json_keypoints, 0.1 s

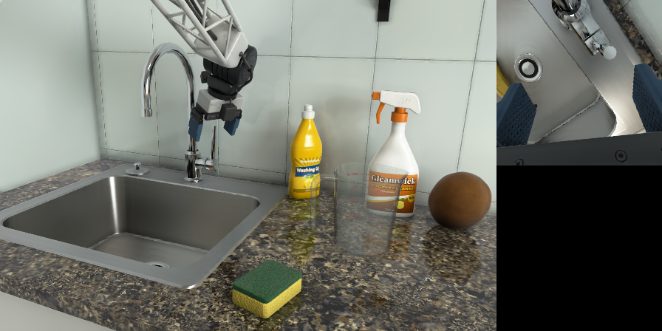R 706 825 154, -5 40 -92, 99 15 1, 94. Camera 273 -94 366, 48 83 -28, 87 -50 1
{"arm": {"points": [712.3, 777.7, 264.0, 649.6, 816.5, 153.5, 762.2, 834.1, 154.6]}}

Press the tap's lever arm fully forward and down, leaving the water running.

{"arm": {"points": [704.0, 801.2, 259.5, 641.9, 834.2, 146.8, 752.0, 863.1, 152.2]}}
